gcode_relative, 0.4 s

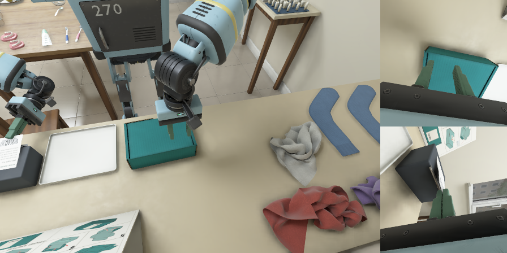R 391 -423 88, 94 -32 -10, 9 -3 100, 0. L 550 103 158, 6 1 -100, 0 -100 -1, 40. Base. Camera 869 43 627, -57 16 -80, 24 97 2

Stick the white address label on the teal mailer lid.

T1 G91 G1 X-5.0 Y55.8 Z39.1 A0.0 B0.0 C0.0 S0.0
